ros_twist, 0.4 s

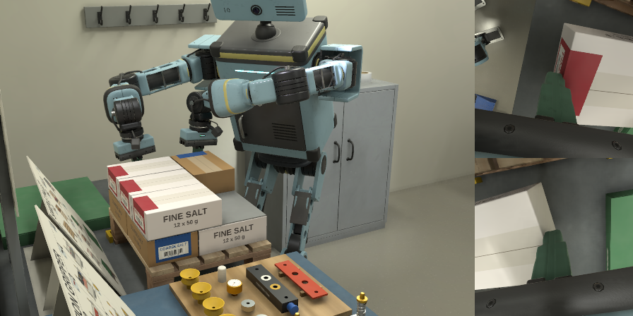R 562 -200 898, -8 7 -99, 84 -54 -11, 0. L 396 -103 896, 9 -6 -99, 84 -53 11, 0. Base. Camera 1763 759 1453, -84 -44 -31, -46 89 -1

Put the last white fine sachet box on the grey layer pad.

right_twist: {linear: {x: 0.000, y: 0.001, z: 0.256}, angular: {x: 0.00, y: 0.00, z: 0.00}}
right_gripper: {position: 0.000}
left_twist: {linear: {x: 0.000, y: 0.001, z: 0.255}, angular: {x: 0.00, y: 0.00, z: -0.01}}
left_gripper: {position: 0.000}
cmd_vel: {linear: {x: 0.000, y: 0.000}, angular: {z: 0.000}}
